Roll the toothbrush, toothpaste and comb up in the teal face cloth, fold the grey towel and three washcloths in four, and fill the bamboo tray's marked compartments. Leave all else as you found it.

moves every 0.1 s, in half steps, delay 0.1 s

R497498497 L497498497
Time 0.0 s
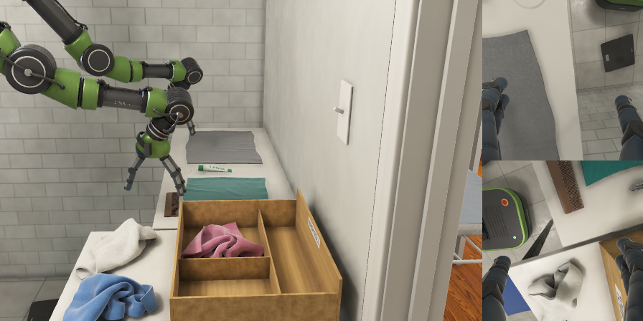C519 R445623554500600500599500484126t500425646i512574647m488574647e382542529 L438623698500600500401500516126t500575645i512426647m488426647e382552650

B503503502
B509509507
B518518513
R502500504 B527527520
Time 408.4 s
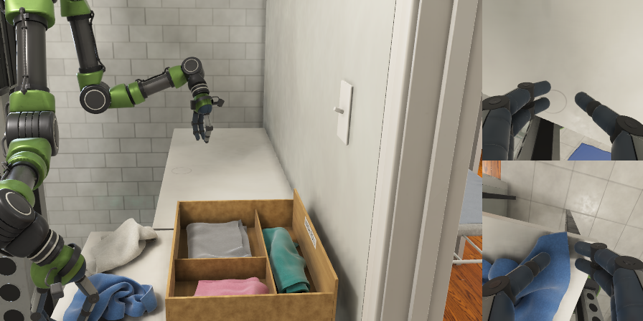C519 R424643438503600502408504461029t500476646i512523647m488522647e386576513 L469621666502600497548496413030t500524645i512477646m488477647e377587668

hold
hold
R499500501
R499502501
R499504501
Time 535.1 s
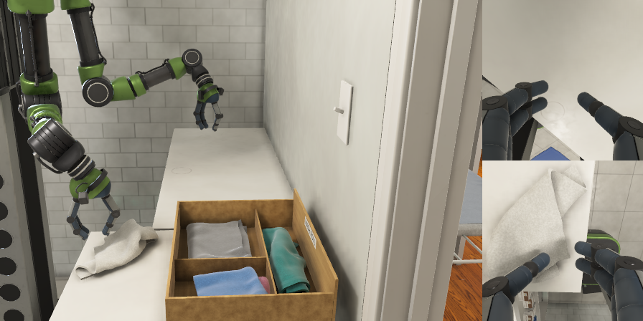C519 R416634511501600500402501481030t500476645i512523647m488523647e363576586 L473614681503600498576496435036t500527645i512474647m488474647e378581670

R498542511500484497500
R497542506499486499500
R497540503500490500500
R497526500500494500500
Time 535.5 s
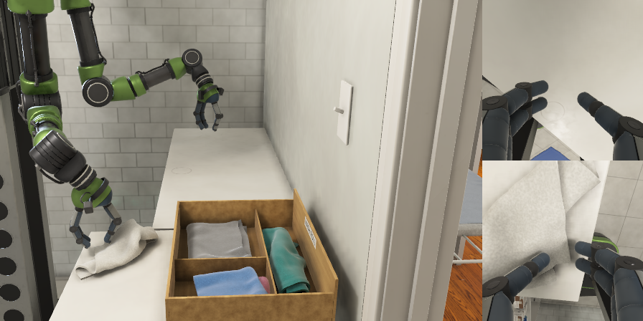C519 R416641513502600500404502472030t500476645i512523647m488523647e363576586 L472614681503600498576496435036t500527645i512474647m488474647e378581670

hold
hold
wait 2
R497502500
hold
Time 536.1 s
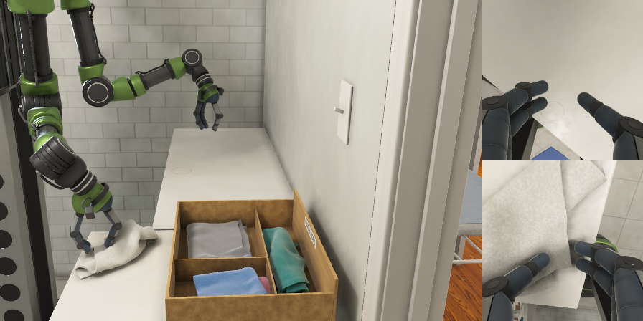C519 R416644513502600501404502470030t500476645i512523647m488523647e363576585 L472614681503600498576496435036t500527645i512474647m488474647e378581670

R499504499
R500506500
R500506500
R497506500
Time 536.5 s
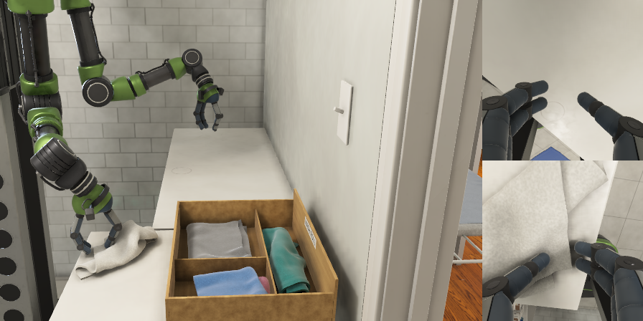C519 R416644513502600501404502470030t500476645i512523647m488523647e363576585 L473614681503600498576496435036t500527645i512474647m488474647e378581670

R497506500
R497506500
R497506500t500500501
R499500499
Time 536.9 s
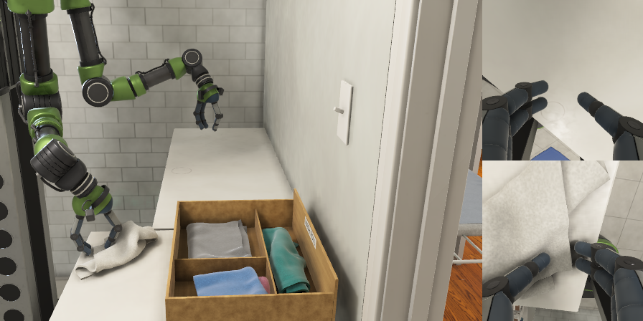C519 R416645513502600500405502470030t500476645i512523647m488523647e363576585 L472614681503600498576496435036t500527645i512474647m488474647e378581670

hold
hold
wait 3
R497504500501500496500t500499500
R496504499504500490500
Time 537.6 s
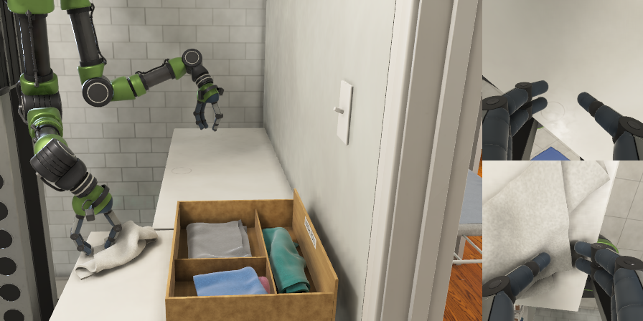C519 R416645513502600501405502470029t500476646i512523647m488523647e363576585 L472614681503600498576496435036t500527645i512474647m488474647e378581670

R497504500504500490500
hold
hold
R497502500
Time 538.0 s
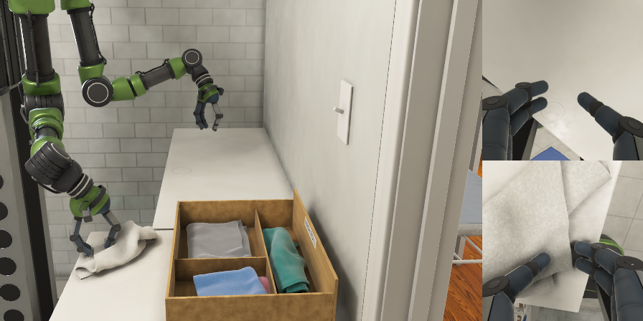C519 R416645513507600502405508470029t500476645i512523647m488523647e365576586 L472614681503600498576496435036t500527645i512474647m488474647e378581670

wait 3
R497504500t500498500
hold
hold
R500504500t500499501
R500506500
hold
Rt500498501
hold
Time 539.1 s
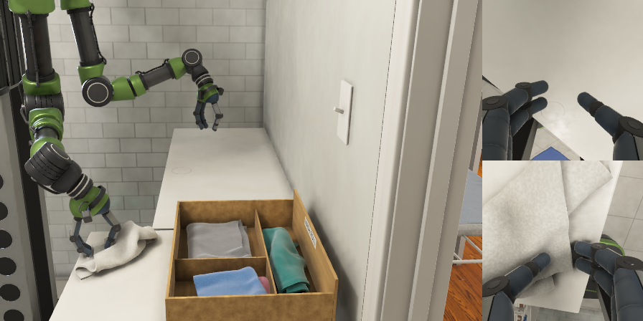C519 R416645513507600502405508470029t500476645i512523647m488523647e365576586 L472614681503600498576496435036t500527645i512474647m488474647e378581670

hold
Rt500504500i500495500m500495500
R501504501
R504504501t500505500i500495500m500495500
R504506501t500499500i500495500m500495500
R504506501i500495500m500495500
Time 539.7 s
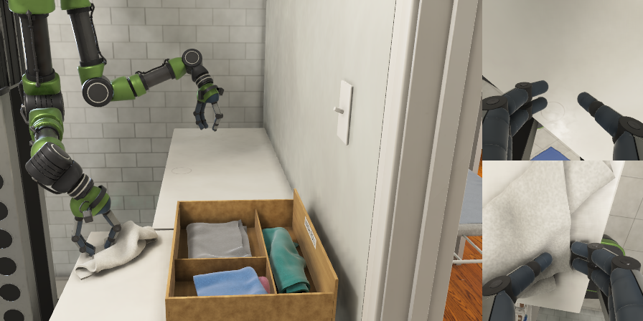C519 R417645513508600502405508470022t500479645i512519647m488518647e365576585 L472615681503600498576496435036t500527645i512474647m488474647e378581670

R506504503i500495500m500495500
R506504503t500497501i500495500m500495500
R506504503i500495500m500495500
R506504503i500495500m500495500
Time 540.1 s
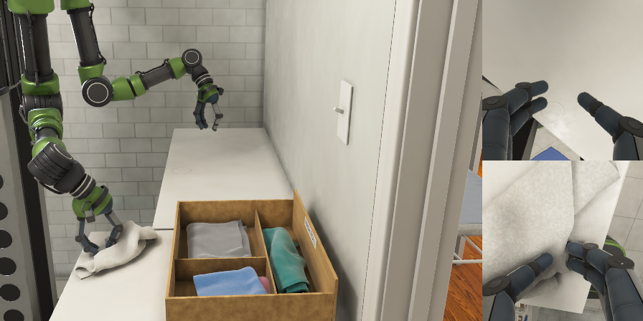C519 R418645514507600502405508470016t500480644i512513647m488513647e364576585 L472614681503600498576496435036t500527645i512474647m488474647e378581670

R507506504i500495500m500494500
R506504503i500494500m500494500
Ri500494500m500494500
R500506500i500494500m500494500
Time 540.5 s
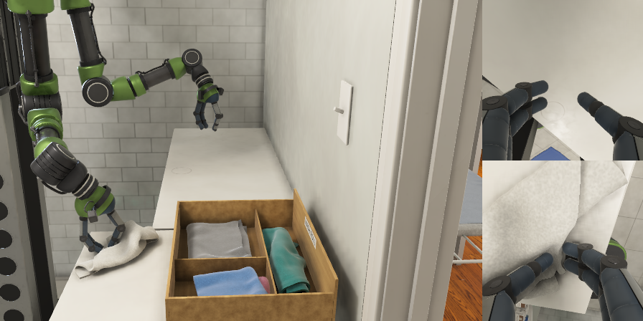C519 R419646514507600502405508470011t500480644i512508647m488507647e363576585 L472614681503600498576496435036t500527645i512474647m488474647e378581670

R500506500t500498501i500496499m500496499
Rt500510497i500490495m500491495
Rt500522491i500482490m500483490
Rt500530485i500477486m500478487
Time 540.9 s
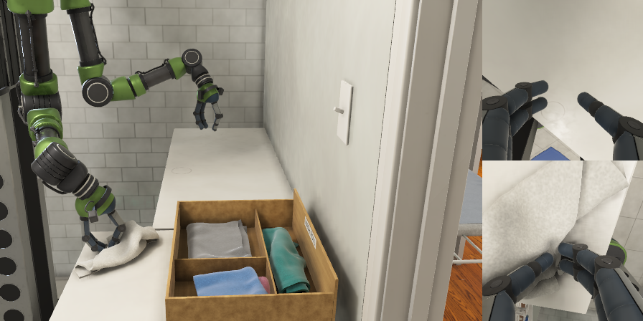C519 R419646514508600502405508470004t500481644i512502646m488501646e363576585 L472614681503600498576496435036t500527645i512474647m488474647e378581670

Rt500527486
hold
Rm500481488
hold
hold
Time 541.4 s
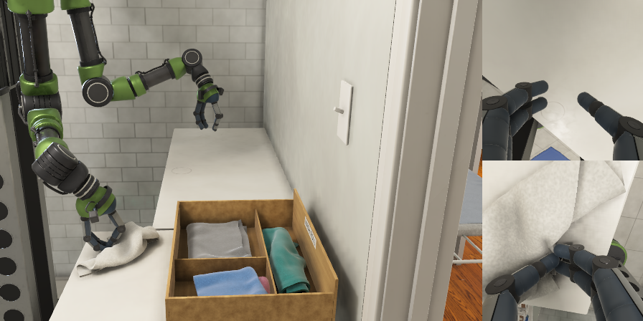C519 R420646514507600502405508470000t500487642i512498644m488496644e363577584 L472614681503600498576496435036t500527645i512474647m488474647e378581670

R499490499
R499476499
R501460499499500501500i500481488
R504448498t500518490i500484490m500484490
R508442497499502501500
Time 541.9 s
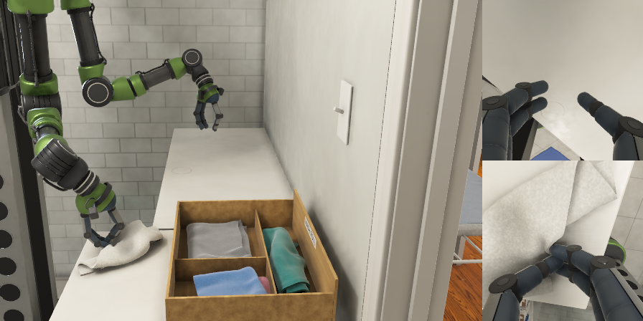C519 R420643514507600502405507470000t500493640i512495643m488494643e363576585 L473614681503600498576496435036t500527645i512474647m488474647e378581670

R511440494500502503500
R515440492500504503500i500484490m500484490
R517444491500506503500t500492506i500506504m500506504
R512462492t500494506
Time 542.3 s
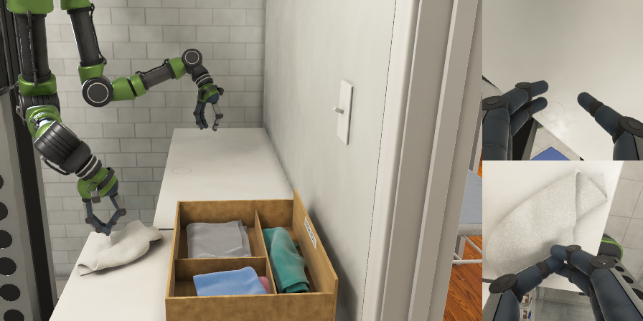C519 R422633513505600502404506472000t500493640i512494643m488494643e362577584 L472614681503600498576496435036t500527645i512474647m488474647e378581670

Rt500496504i500509503m500509503
Rt500501502
Rt500504500
Rt500502500i500506500m500507500
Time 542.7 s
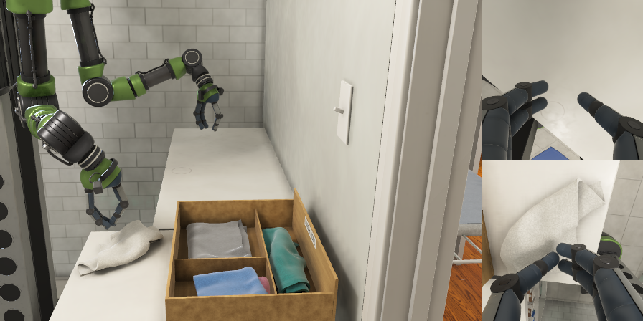C519 R424628512505600501404505474000t500488645i512502646m488502646e362577582 L473614681503600498576496435036t500527645i512474647m488474647e378581670

R494504500499500501500t500492500i500514500m500514500
R487508502499502504500t500484500i500520500m500520500
R480516504499504507500
R476520503498504509500
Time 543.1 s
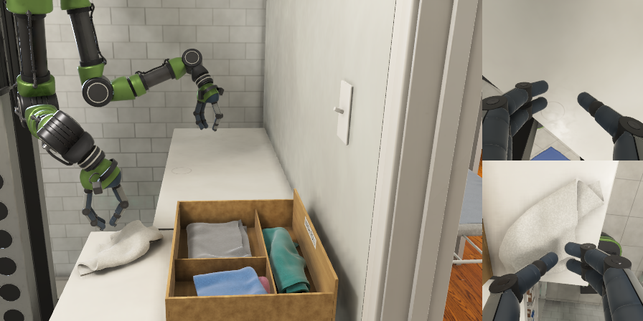C519 R423629513504600501404504474015t500483645i512515646m488515646e361577582 L472614681503600498576496435036t500527645i512474647m488474647e378581670

R473522503498506511500
R473522503498506511500
R475522504498504511500
R478520504498504509500
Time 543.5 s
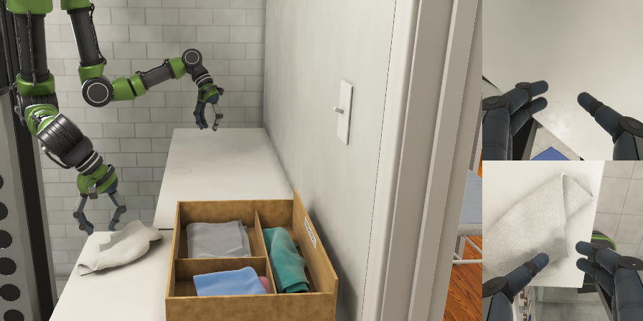C519 R419632513498600500403498477033t500474645i512524647m488524647e361576584 L472614681503600498576496435036t500527645i512474647m488474647e378581670

R482514502497502506500
hold
hold
hold
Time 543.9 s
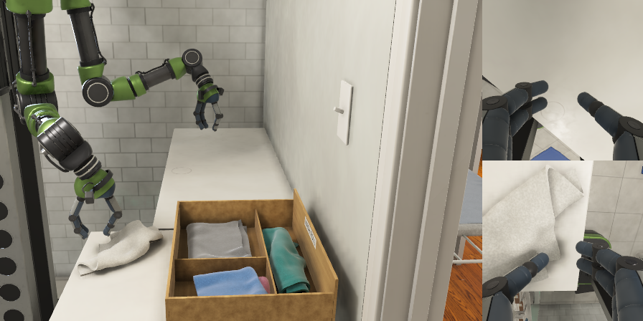C519 R416635513493600498403493479033t500474645i512524647m488524647e360576585 L472614681503600498576496435036t500527645i512474647m488474647e378581670

hold
R497512503500496503500
R495526506499494507500
R492538509498490509500
R490538508498490509500
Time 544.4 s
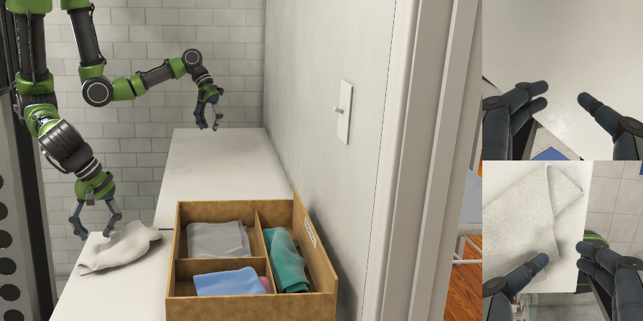C519 R415637514492600498403492477033t500474645i512524647m488524647e359576585 L473614681503600498576496435036t500527645i512474647m488474647e378581670

R493528505
R496514502500496503500
hold
hold
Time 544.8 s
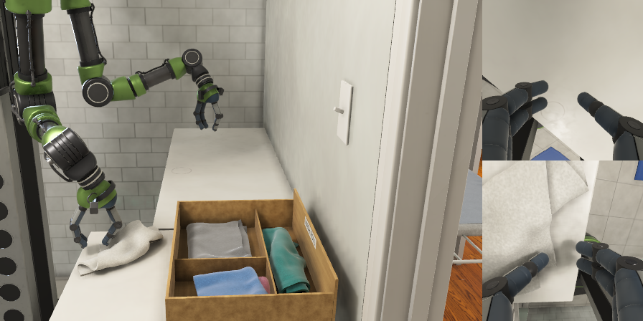C519 R414642515488599497405488473033t500474645i512524647m488524647e358576584 L472614681503600498576496435036t500527645i512474647m488474647e378581670

hold
R497500500
R497502500
R497504500
R497506500
R499506499
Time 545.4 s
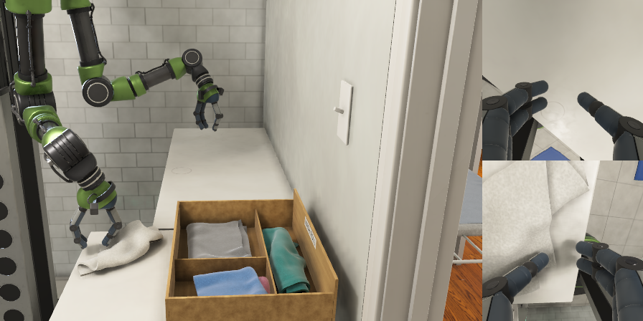C519 R414642515488599497405487472033t500474645i512524647m488524647e359576584 L472614681503600498576496435036t500527645i512474647m488474647e378581670

R499506499
R500504500
R500504500
R497504500
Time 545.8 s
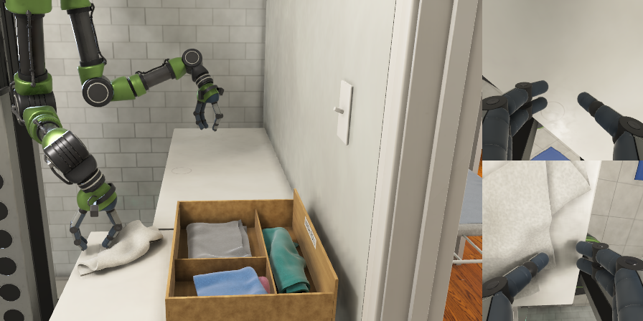C519 R414644515488599497405487472033t500474645i512524647m488524647e359576584 L473614681503600498576496435036t500527645i512474647m488474647e378581670

R497506500
R497506500
R499506499
R499506499
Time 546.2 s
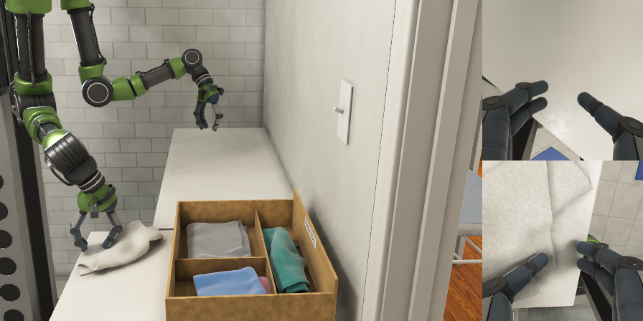C519 R414644515488599497405487472033t500474645i512524647m488524647e359576584 L472614681503600498576496435036t500527645i512474647m488474647e378581670

R497506500
R497500500
Rt500499501
hold
hold
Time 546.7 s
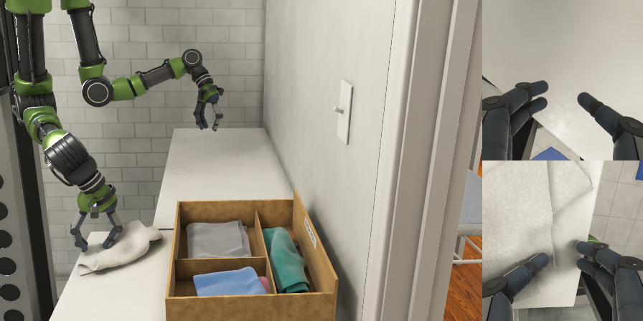C519 R414645515488599497405488472032t500475645i512524647m488524647e359576584 L472615681503600498576496435036t500527645i512474647m488474647e378581670

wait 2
R496500499
R493502499
R489502498
R484502497t500499500
R480502495
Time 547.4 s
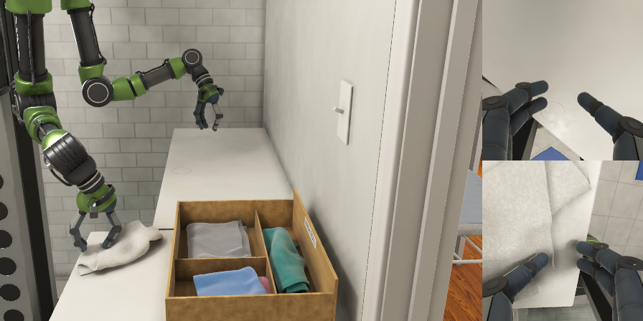C519 R414644515488599497405488472033t500474646i512524647m488524647e359576584 L473614681503600498576496435036t500527645i512474647m488474647e378581670

R480502495
R480502495
R481500497
R484500497t500501500
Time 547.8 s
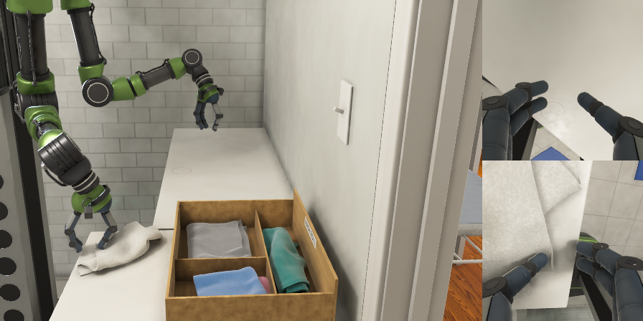C519 R411644514488599497405488472034t500473646i512524647m488524647e360576586 L472615681503600498576496435036t500527645i512474647m488474647e378581670

hold
hold
R496502499
Rt500501500
hold
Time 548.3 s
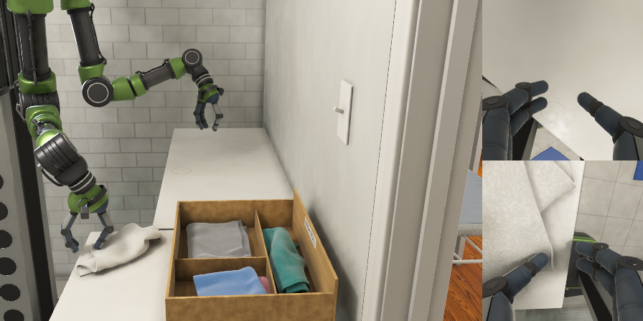C519 R409644514488599497405488472033t500474646i512524647m488524647e361575587 L472614681503600498576496435036t500527645i512474647m488474647e378581670

Rt500502500i500498500m500499500
R499494499t500504499i500497499m500497499
R499486499500500497500t500501500i500499500m500499500
R503484500501500493500t500505499i500496499m500496499
R504486501502498489500t500500501i500500501m500500501
R511492502503496484500t500504499i500497500m500497500
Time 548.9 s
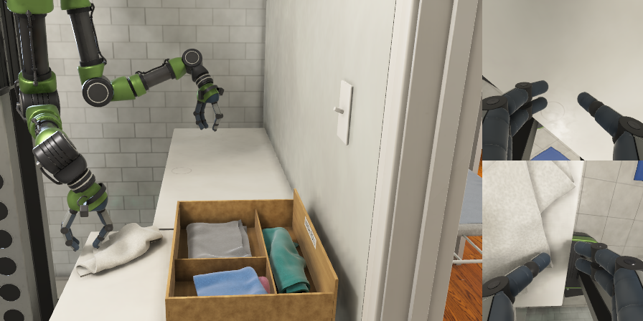C519 R410643514490599497405489472028t500477645i512522646m488522646e361575587 L473614681503600498576496435036t500527645i512474647m488474647e378581670

R518498501506494478500t500500501i500500501m500500501
R516506501506494481500
R510512501504496487500
R503510500
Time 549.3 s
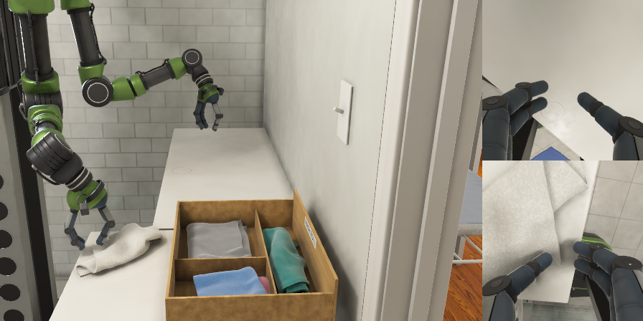C519 R412642514500600500405500469026t500478646i512521647m488521647e363575588 L472614681503600498576496435036t500527645i512474647m488474647e378581670

R501506499
hold
hold
hold
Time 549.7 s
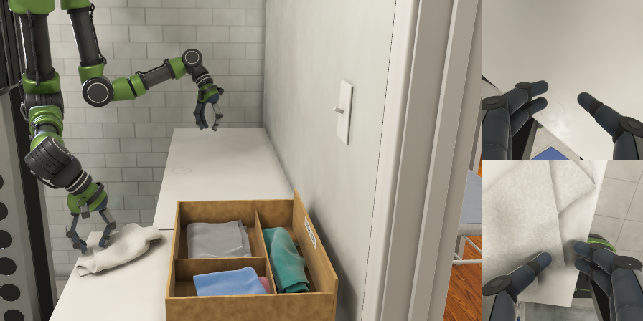C519 R413644514502600500405502469026t500478646i512521647m488522647e364576587 L472614681503600498576496435036t500527645i512474647m488474647e378581670

R497500500
R497502500
R497504500
R497504500
R499504499
R499504499
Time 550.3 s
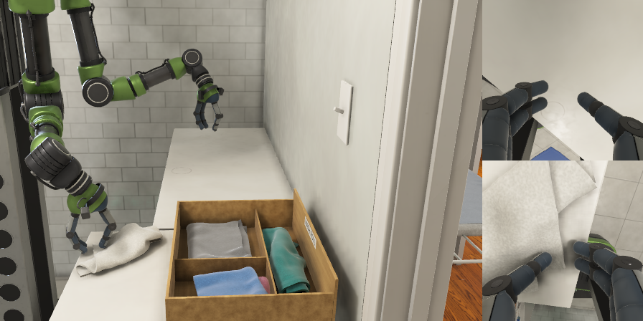C519 R413644514502600500405502469026t500478646i512521647m488522647e364576587 L472614681503600498576496435036t500527645i512474647m488474647e378581670

R499506499
R499506499
R499506499
R497506500
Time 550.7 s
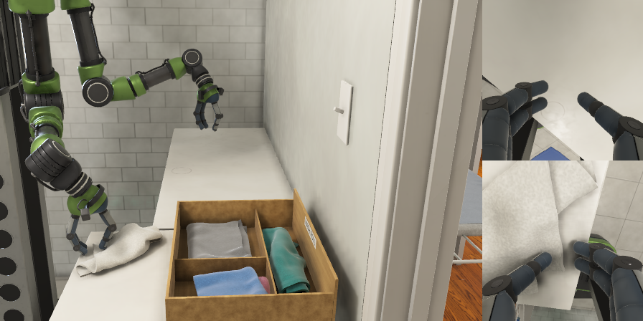C519 R413645514502600500405502469026t500478646i512521647m488522647e364576587 L472614681503600498576496435036t500527645i512474647m488474647e378581670

R499500499t500499500
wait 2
Rt500499500
R497500500
hold
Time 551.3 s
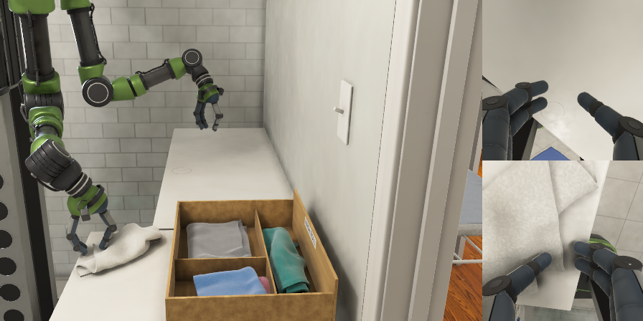C519 R413645514502600500405502469026t500478645i512521647m488522647e364576587 L472614681503600498576496435036t500527645i512474647m488474647e378581670

hold
hold
R497502500
R497504500
hold
R500504500t500499500
hold
hold
R497504500t500499500
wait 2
Rt500503501i500494500m500494500
R500504500
R501504501t500504501i500494500m500494500
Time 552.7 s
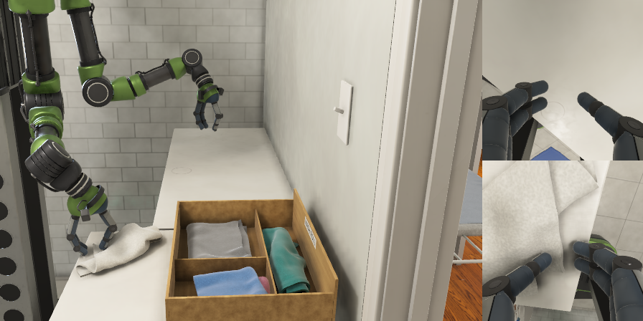C519 R413646514503600500405503469025t500478645i512520647m488521647e364576587 L472614681503600498576496435036t500527645i512474647m488474647e378581670

R504504501t500505500i500494499m500494499
R504504501t500505500i500494500m500494500
R504504501t500505500i500494500m500494500
R503504503t500505500i500495500m500495500
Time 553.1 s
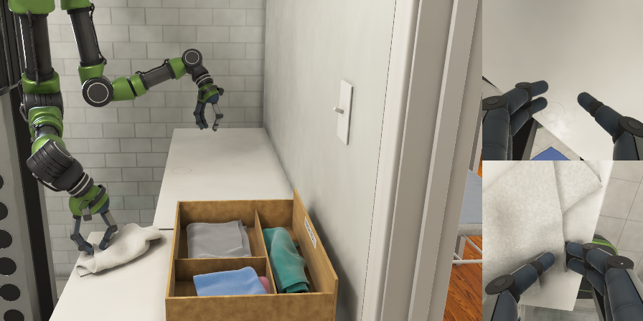C519 R414645514503600500405503469013t500483645i512513647m488513647e363576587 L472615681503600498576496435036t500527645i512474647m488474647e378581670

R503504503t500505500i500494500m500494500
R503506503t500505500i500494500m500494500
R504506501t500505500i500494500m500494500
Rt500500501i500493499m500494499
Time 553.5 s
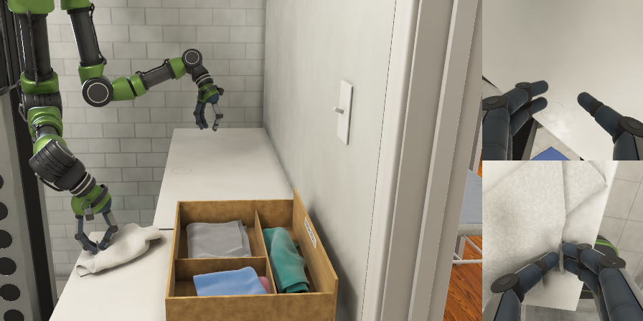C519 R415645515503600500405503469002t500488645i512507647m488506647e363576587 L472615681503600498576496435036t500527645i512474647m488474647e378581670

R501504501t500507497i500492497m500493497
Rt500519490i500483491m500483491
Rt500529482i500475485m500475486
Rt500530481i500474484m500475485
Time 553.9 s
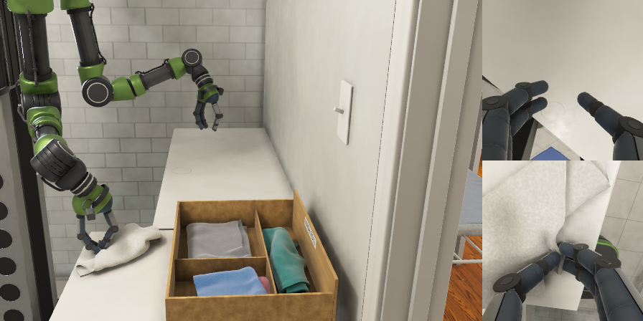C519 R416645515503600500405503469000t500490645i512504647m488504647e362576586 L472614681503600498576496435036t500527645i512474647m488474647e378581670

hold
Ri500477486
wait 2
R499492499
R499482499503500500500
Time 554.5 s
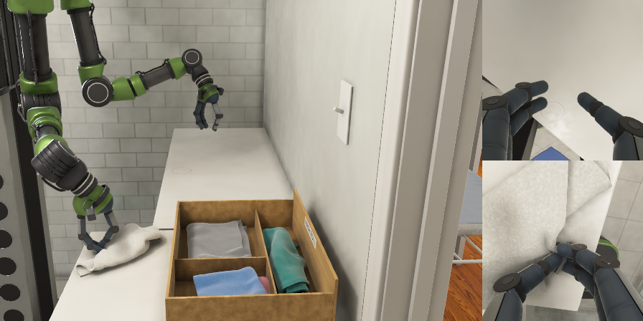C519 R416646515503600500405502469000t500492644i512502646m488503646e362576586 L472614681503600498576496435036t500527645i512474647m488474647e378581670

R501470499
R504462496501500499500
R507458495
R510454495501502499500
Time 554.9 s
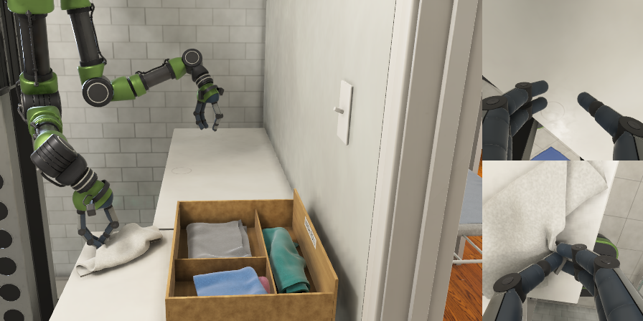C519 R417642515503600501405503469000t500492644i512502646m488503646e362576586 L473614681503600498576496435036t500527645i512474647m488474647e378581670

R514452494501504499500
R517450491501506499500
R519448488500508500500
R519448488500508500500
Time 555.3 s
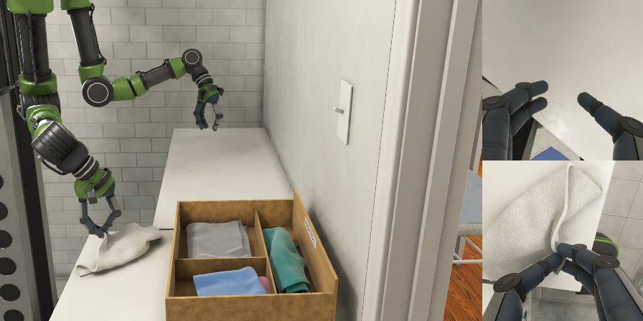C519 R419634514503600501405504471000t500492644i512502646m488503646e362576585 L472614681503600498576496435036t500527645i512474647m488474647e378581670

R522446488500508500500
R522446488500508500500
R521448486
R519450488500506500500
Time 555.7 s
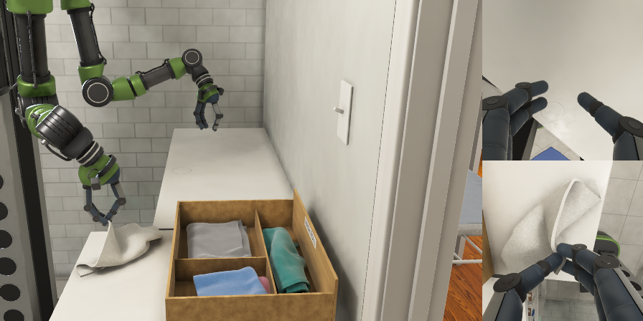C519 R423624512503600501403503475000t500492644i512501646m488503646e362577581 L473614681503600498576496435036t500527645i512474647m488474647e378581670

R519450488
R518452489501506499500
R517456491
R515460489500504500500
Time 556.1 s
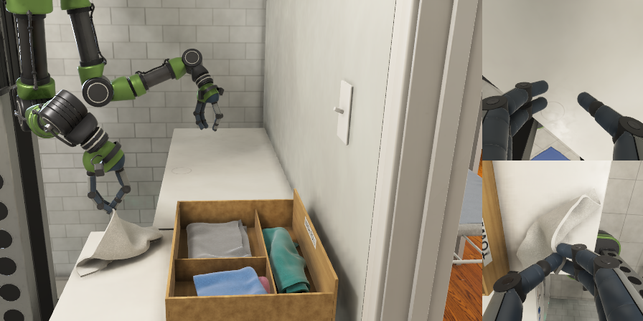C519 R427616510503600501402503478000t500492644i512501646m488503646e363579577 L472614681503600498576496435036t500527645i512474647m488474647e378581670

R514466491500504500500
R512470492
R507480495
hold
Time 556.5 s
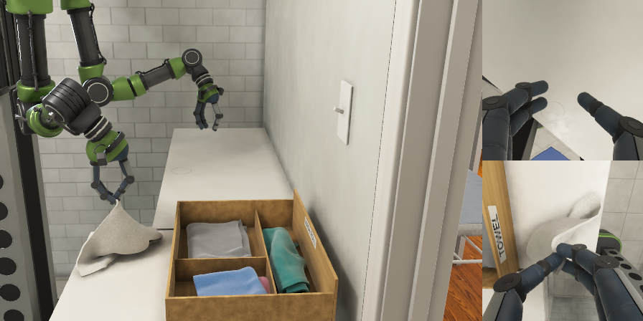C519 R429610508503600501402503480000t500492644i512501646m488503646e365580573 L472614681503600498576496435036t500527645i512474647m488474647e378581670

hold
hold
hold
hold
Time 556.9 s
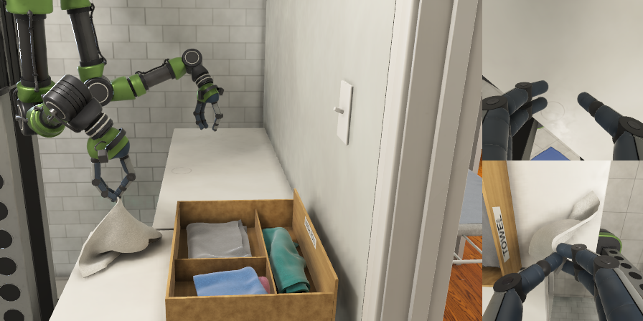C519 R430609508503600501402503481000t500492644i512501646m488503646e366580572 L472614681503600498576496435036t500527645i512474647m488474647e377581670

hold
R503484500
R510470501
R514456502
R517452502
R519450503
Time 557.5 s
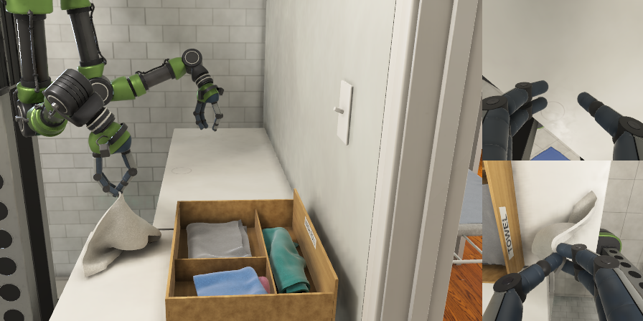C519 R431605508503600501402503481000t500492644i512501646m488503646e367580570 L472614681503600498576496435036t500527645i512474647m488474647e377581670

R519450503500498500500
R520452505
R523452505499498499500
R526458507500498500500
